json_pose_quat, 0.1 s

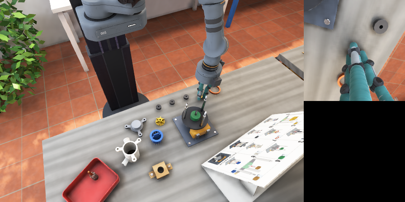R 476 321 855, 0 0 -100, -50 -87 0, 16. Base. Camera 894 -88 1581, -55 20 -81, 39 92 -4
{"arm": {"position": [0.476, 0.321, 0.855], "rotation": [0.002, 0.966, -0.257, 0.001], "gripper": 0.016}, "base": [0.000, 0.000, 0.000]}

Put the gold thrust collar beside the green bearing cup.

{"arm": {"position": [0.476, 0.321, 0.857], "gripper": 0.009}}
